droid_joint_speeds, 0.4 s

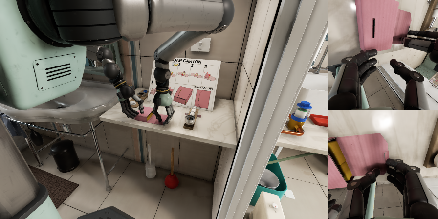R joints 94 33 -124 106 -62 -3 -114, 453 -199 884, -6 -5 -100, 9 -100 4, 14, tips 0 -16 145, 23 16 147, 0 15 147, -23 15 147. L joints 75 26 -103 112 -44 -14 -99, 402 -81 924, 0 -54 -84, 10 -84 53, 30, tips 0 25 145, 23 -22 146, 0 -23 146, -23 -23 147. Torso joints 828. Base. Camera -168 -498 1326, 79 37 -49, 43 -90 0

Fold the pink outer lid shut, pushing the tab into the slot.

[0.01, 0.32, 0.00, 0.20, 0.23, -0.14, -0.18, 0.89, 0.000, 0.000, 0.000, 0.000, -0.003, -0.002, 0.000, 0.000, 0.000, 0.000, 0.000, 0.000, 0.00, -0.01, 0.00, 0.00, 0.00, 0.00, 0.01, 0.76, 0.000, 0.000, 0.000, 0.000, 0.000, 0.000, 0.000, 0.000, 0.000, 0.000, 0.000, 0.000, 0.000, 0.000, 0.000, 0.000]
